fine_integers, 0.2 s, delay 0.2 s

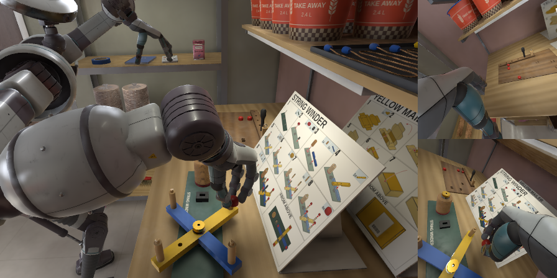R 481 -764 1039, 1 0 -100, 94 34 1, 12, tips 21 41 153, 34 72 155, 9 74 154. L 508 15 1203, 0 0 -100, -100 0 0, 119, tips 21 14 152, 30 -130 154, 6 -130 154. Camera 270 -1134 1406, 35 81 -47, 91 -41 -2
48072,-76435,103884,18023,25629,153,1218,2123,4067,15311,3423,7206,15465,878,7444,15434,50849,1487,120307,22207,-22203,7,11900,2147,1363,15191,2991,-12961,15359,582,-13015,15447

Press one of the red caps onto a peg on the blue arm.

44346,-82929,103168,18072,25627,-1,44,2309,5715,14748,3260,6322,15169,803,6669,15119,50851,1501,120316,22217,-22205,-2,11900,2147,1363,15191,2991,-12961,15359,582,-13015,15447
